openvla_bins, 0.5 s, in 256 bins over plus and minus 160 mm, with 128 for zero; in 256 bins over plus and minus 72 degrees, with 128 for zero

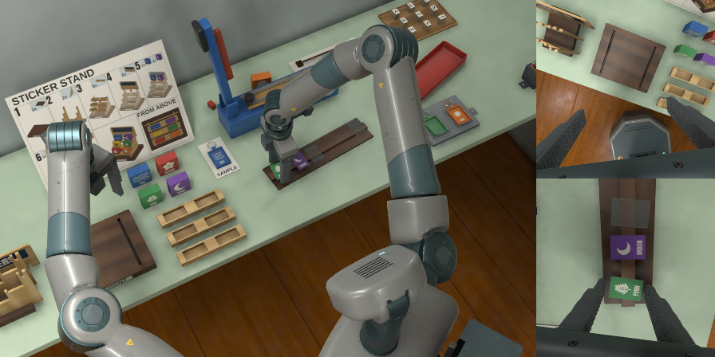R 29 -27 2017, 1 55 83, 41 76 -51, 62. L -367 73 1608, 1 56 83, 55 -70 46, 128. Base. Camera 1692, -1 -55 -83

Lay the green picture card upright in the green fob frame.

128 128 128 128 128 128 109 128 128 128 128 128 128 255 128 128 128
